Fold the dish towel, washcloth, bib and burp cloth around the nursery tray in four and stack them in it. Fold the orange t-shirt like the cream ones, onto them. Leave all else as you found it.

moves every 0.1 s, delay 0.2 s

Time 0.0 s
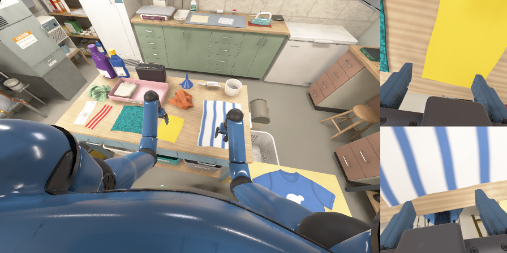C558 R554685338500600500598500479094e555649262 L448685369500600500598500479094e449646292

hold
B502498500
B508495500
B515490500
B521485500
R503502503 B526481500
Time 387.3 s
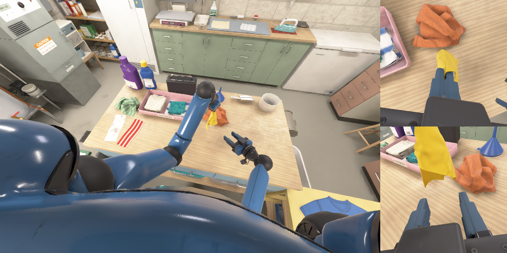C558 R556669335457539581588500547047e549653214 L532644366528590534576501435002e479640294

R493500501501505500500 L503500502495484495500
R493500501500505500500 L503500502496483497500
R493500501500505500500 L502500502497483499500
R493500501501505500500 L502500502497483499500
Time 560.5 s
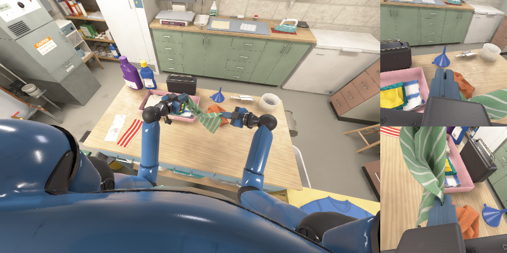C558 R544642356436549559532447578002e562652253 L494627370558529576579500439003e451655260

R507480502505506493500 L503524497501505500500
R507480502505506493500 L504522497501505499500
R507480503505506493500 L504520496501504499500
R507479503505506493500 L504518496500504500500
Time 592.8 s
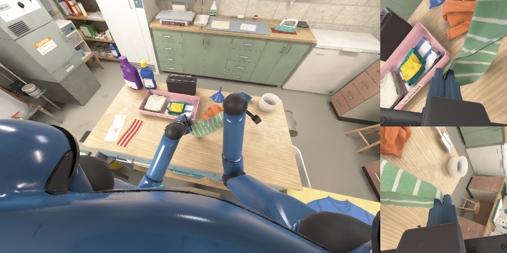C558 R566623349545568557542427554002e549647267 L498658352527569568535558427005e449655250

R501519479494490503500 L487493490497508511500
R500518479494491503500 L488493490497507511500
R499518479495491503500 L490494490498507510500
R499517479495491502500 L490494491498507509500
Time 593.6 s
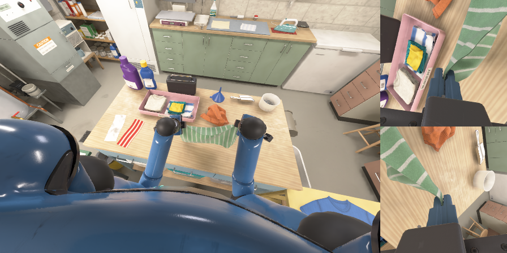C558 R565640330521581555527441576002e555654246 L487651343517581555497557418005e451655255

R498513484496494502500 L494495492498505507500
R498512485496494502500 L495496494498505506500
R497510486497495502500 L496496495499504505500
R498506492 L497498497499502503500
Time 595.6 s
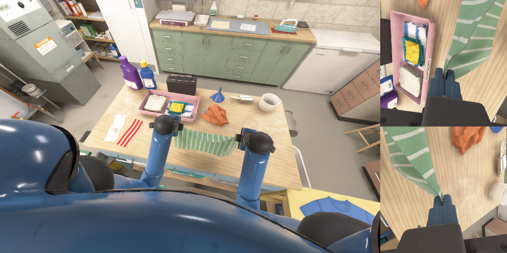C558 R564648320512585551520448583002e556655234 L484649339511585551481552417005e452655257

hold
hold
hold
hold
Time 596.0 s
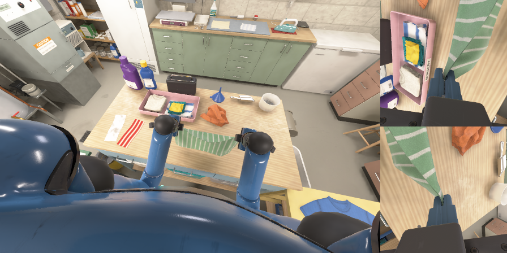C558 R564648320512585551520448583002e556655234 L484649339511585551481552417005e452655257

hold
hold
hold
hold
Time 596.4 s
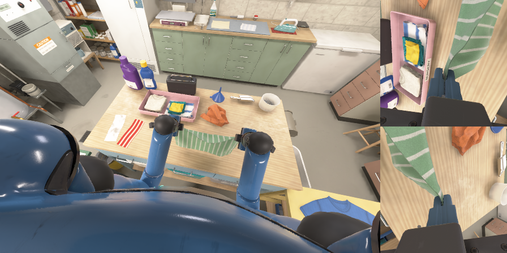C558 R564648320512585551520448583002e556655234 L484649339511585551481552417005e452655257

hold
hold
hold
hold
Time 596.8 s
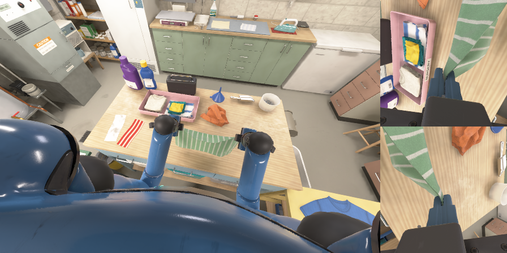C558 R564648320512585551520448583002e556655234 L484649339511585551481552417005e452655257

hold
hold
hold
hold
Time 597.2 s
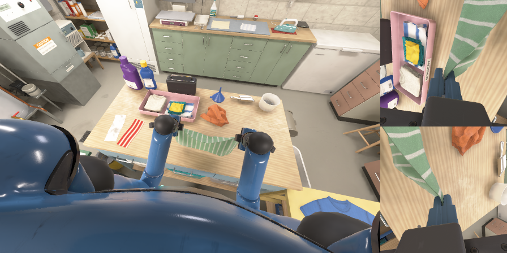C558 R564648320512585551520448583002e556655234 L484649339511585551481552417005e452655257

hold
hold
hold
hold
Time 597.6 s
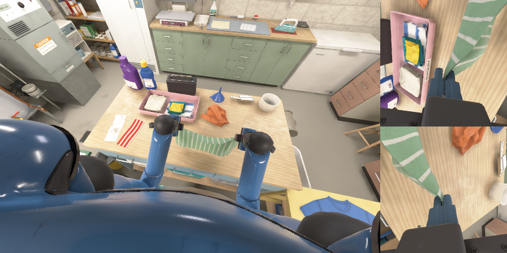C558 R564648320512585551520448583002e556655234 L484649339511585551481552417005e452655257

hold
hold
hold
hold
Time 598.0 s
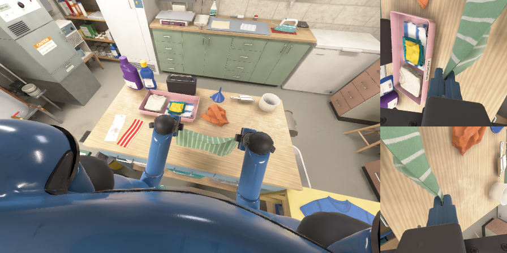C558 R564648320512585551520448583002e556655234 L484649339511585551481552417005e452655257

hold
hold
hold
hold
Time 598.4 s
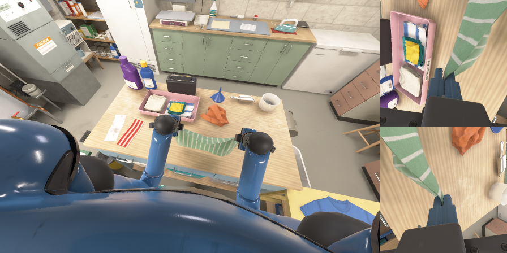C558 R564648320512585551520448583002e556655234 L484649339511585551481552417005e452655257

hold
hold
hold
hold
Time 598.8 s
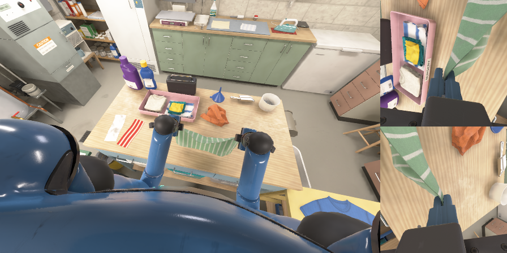C558 R564648320512585551520448583002e556655234 L484649339511585551481552417005e452655257

hold
hold
hold
hold
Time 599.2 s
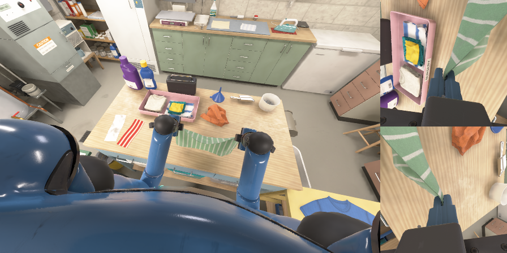C558 R564648320512585551520448583002e556655234 L484649339511585551481552417005e452655257

hold
hold
hold
hold
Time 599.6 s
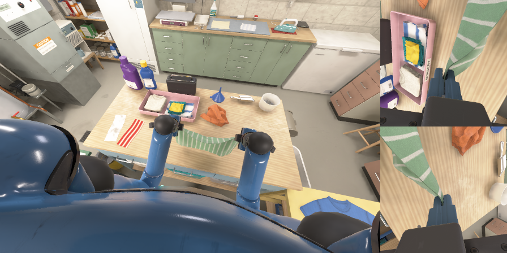C558 R564648320512585551520448583002e556655234 L484649339511585551481552417005e452655257

hold
hold
hold
hold
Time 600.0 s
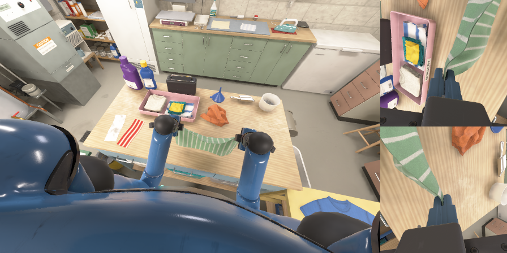C558 R564648320512585551520448583002e556655234 L484649339511585551481552417005e452655257

hold
hold
R501500500 L499499500
R502500499 L498499500
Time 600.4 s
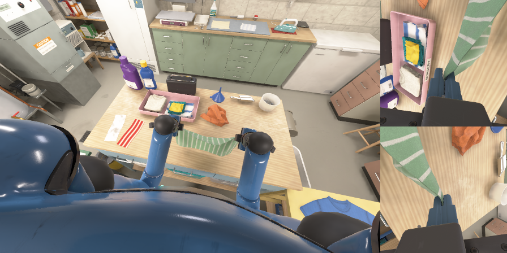C558 R564648320512585551520448583002e556655234 L484649339511585551481552417005e452655257

R503500499 L497500501
R503499499 L497500501
R503499499 L497500500
R503500499 L497500500
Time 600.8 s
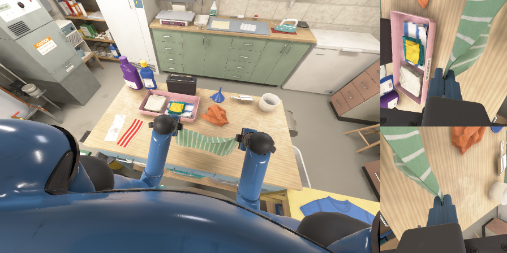C558 R565648320512585551520448583002e556655234 L482649339511585551481552417005e452655257

R503500499 L497499501
R502500499 L498499501
L499500500
hold
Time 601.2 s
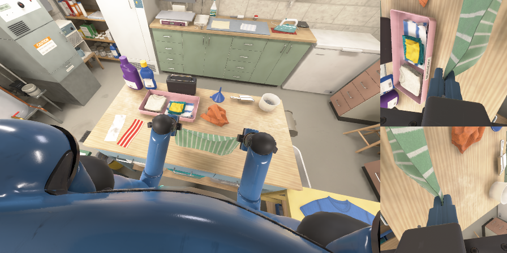C558 R566648320512585551520448583002e556655234 L481649339511585551481552417005e452655257

hold
hold
hold
hold
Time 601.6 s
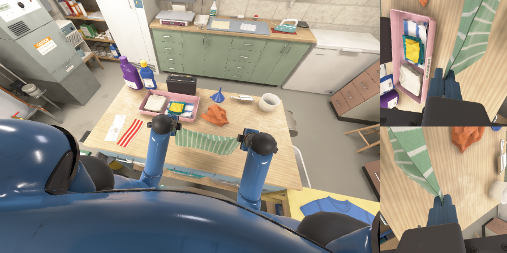C558 R566648320512585551520448583002e556655234 L481649339511585551481552417005e452655257

hold
hold
hold
hold
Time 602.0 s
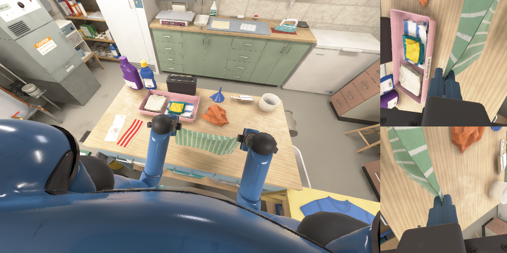C558 R566648320512585551520448583002e556655234 L481649339511585551482552417005e452655257

hold
hold
hold
hold
